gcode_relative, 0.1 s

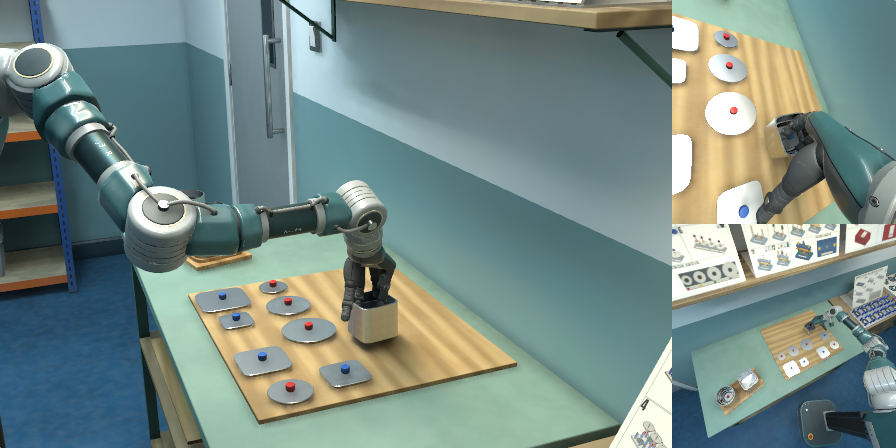R 92 -666 917, -13 10 -99, 95 -28 -15, 96, tips 16 -28 116, 23 78 128, 5 136 118, -17 78 124, -28 36 54. Base. Camera -1220 -683 1510, 95 4 -32, 3 -100 -2

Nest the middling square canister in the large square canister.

G91 G1 X0.1 Y0.2 Z0.6
M100 (middle) 0.6 1.0 -0.4
